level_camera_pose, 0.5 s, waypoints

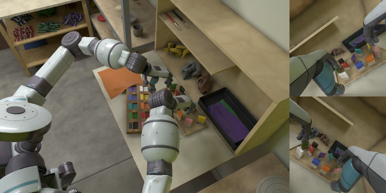R 172 955 620, 7 100 3, 90 -7 44, 62, tips 21 17 153, 30 99 154, 5 99 155. L 86 957 801, 7 100 4, -91 8 -42, 61, tips 21 -17 153, 30 -99 154, 6 -99 154. Base. Camera 1088, 0 80 61, 100 0 0
R543739405507600503590493544062t500500500i500500500m500500500 L522739450507600504409508458061t500500500i500500500m500500500 B500500500

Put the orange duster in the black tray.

R503740436501600500589499546062i500499500m501500500 L482740481500600500409500460062i500501500
